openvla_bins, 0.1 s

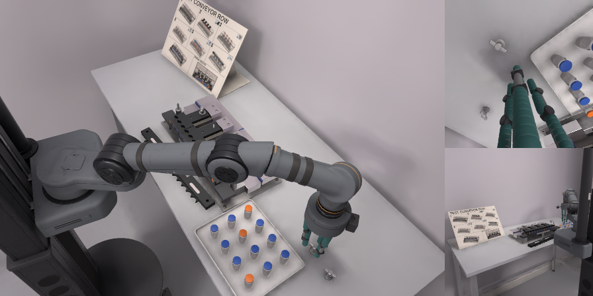R 254 268 938, 2 66 75, -78 48 -40, 34. Base. Camera 1746, 1 -66 -75

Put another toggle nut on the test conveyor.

128 128 128 128 128 128 68 128 128 128
